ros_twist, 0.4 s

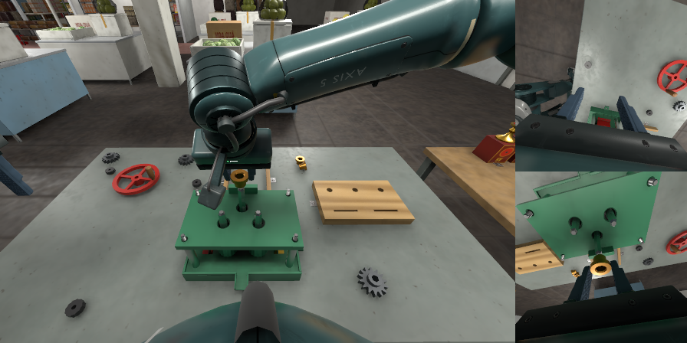R 401 36 1049, 43 0 -90, -1 100 -1, 35. L 299 381 1077, 0 1 -100, 100 2 0, 60. Base. Head 0 41. Camera 114 0 1307, 75 0 -66, 0 -100 0

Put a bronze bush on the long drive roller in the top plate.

right_twist: {linear: {x: -0.005, y: 0.002, z: -0.023}, angular: {x: -0.01, y: -0.01, z: 0.00}}
right_gripper: {position: 0.000}
left_twist: {linear: {x: 0.000, y: 0.000, z: 0.000}, angular: {x: 0.00, y: 0.00, z: 0.00}}
left_gripper: {position: 0.060}
cmd_vel: {linear: {x: 0.000, y: 0.000}, angular: {z: 0.000}}
head: {pan: 0.00, tilt: 0.00}
